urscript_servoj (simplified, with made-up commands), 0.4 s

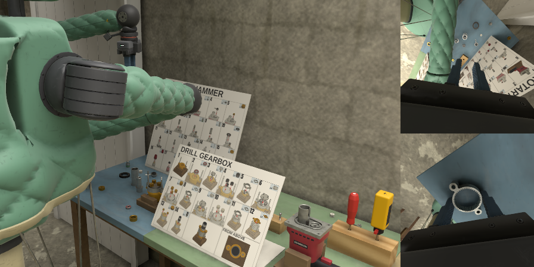R joints 77 -9 -115 95 74 -69 43, 463 330 18, 0 0 -100, 92 -38 0, 57. L joints 92 49 -76 123 -81 103 1, 624 177 478, 0 0 -100, 96 28 0, 25. Torso joints 745. Base. Camera -545 -955 762, 78 53 -32, 57 -82 1
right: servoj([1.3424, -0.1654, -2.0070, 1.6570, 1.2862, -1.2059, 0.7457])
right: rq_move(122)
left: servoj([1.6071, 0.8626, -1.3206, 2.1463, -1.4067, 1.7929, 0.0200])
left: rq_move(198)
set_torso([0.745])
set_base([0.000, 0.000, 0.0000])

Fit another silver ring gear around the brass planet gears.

right: servoj([1.4211, -0.0756, -1.9598, 1.7974, 1.3219, -1.2435, 0.8041])
right: rq_move(145)
left: servoj([1.6070, 0.8610, -1.3212, 2.1467, -1.4074, 1.7929, 0.0216])
set_base([0.000, 0.000, -0.0005])
